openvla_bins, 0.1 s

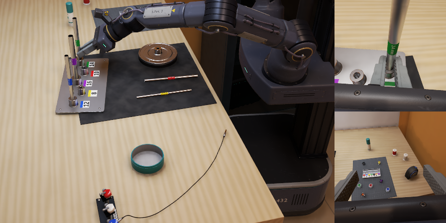R 95 -694 1828, -92 31 24, -6 -72 69, 110. L -293 -203 1653, -83 44 34, -2 -63 77, 13. Camera 945, 0 -78 -63

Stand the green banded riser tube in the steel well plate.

128 128 128 128 128 128 255 127 128 128 128 129 127 65
